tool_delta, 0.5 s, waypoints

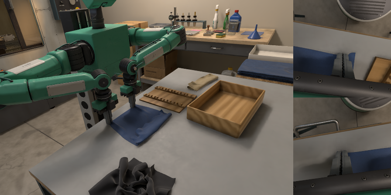R -204 501 718, 1 100 1, 57 -1 82, 3. L -104 501 849, -1 100 -2, 58 2 82, 2. Base. Camera 514, -3 48 88, 100 6 0

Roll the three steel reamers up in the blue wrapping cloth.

R496498488501501501501 L496499491498501500498 B500500500
